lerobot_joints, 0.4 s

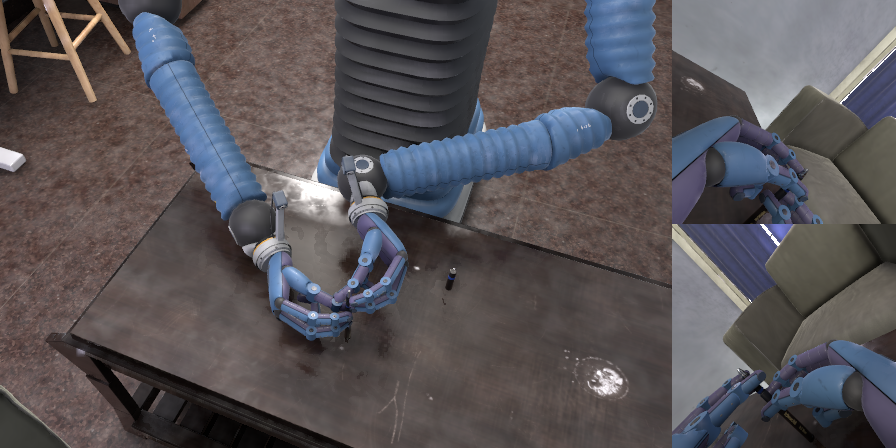R joints 56 24 -85 73 63 21 81, 793 118 78, 3 100 -4, 100 -3 0, 7, tips 15 31 144, 24 53 143, 6 53 142, -9 36 57. L joints 36 25 -61 95 129 83 2, 790 125 118, 98 -16 -7, -16 -99 3, 9, tips 14 -27 144, 24 -50 143, 6 -51 143, -9 -31 70. Torso joints 226. Camera 1203 262 807, -59 -23 -77, -37 93 0
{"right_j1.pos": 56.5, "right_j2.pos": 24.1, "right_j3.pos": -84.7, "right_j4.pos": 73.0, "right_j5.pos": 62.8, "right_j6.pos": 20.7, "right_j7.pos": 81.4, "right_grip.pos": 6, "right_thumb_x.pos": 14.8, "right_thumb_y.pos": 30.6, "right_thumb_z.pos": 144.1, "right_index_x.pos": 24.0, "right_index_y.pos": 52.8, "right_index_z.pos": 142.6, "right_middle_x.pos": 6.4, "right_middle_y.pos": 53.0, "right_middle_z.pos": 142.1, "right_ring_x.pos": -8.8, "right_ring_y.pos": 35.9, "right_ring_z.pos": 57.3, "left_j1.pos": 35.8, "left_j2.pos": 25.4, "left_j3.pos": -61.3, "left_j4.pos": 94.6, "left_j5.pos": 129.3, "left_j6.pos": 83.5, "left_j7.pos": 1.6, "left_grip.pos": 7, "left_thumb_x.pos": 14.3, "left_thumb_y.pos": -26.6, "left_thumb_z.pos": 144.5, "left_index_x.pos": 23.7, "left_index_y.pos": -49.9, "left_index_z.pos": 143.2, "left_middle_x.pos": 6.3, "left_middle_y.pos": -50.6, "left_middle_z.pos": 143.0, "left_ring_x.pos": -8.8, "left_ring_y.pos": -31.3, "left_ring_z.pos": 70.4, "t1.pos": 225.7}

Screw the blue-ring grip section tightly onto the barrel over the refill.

{"right_j1.pos": 56.4, "right_j2.pos": 24.1, "right_j3.pos": -84.7, "right_j4.pos": 73.0, "right_j5.pos": 62.8, "right_j6.pos": 20.7, "right_j7.pos": 81.4, "right_grip.pos": 0, "right_thumb_x.pos": 16.3, "right_thumb_y.pos": 41.6, "right_thumb_z.pos": 143.9, "right_index_x.pos": 22.8, "right_index_y.pos": 46.0, "right_index_z.pos": 140.2, "right_middle_x.pos": 6.3, "right_middle_y.pos": 48.2, "right_middle_z.pos": 138.9, "right_ring_x.pos": -8.8, "right_ring_y.pos": 35.9, "right_ring_z.pos": 57.2, "left_j1.pos": 36.8, "left_j2.pos": 31.5, "left_j3.pos": -63.8, "left_j4.pos": 97.3, "left_j5.pos": 130.6, "left_j6.pos": 71.4, "left_j7.pos": 4.6, "left_grip.pos": 0, "left_thumb_x.pos": 15.3, "left_thumb_y.pos": -37.5, "left_thumb_z.pos": 144.5, "left_index_x.pos": 22.7, "left_index_y.pos": -47.0, "left_index_z.pos": 140.6, "left_middle_x.pos": 6.3, "left_middle_y.pos": -48.5, "left_middle_z.pos": 140.8, "left_ring_x.pos": -8.8, "left_ring_y.pos": -31.3, "left_ring_z.pos": 66.4, "t1.pos": 226.2}
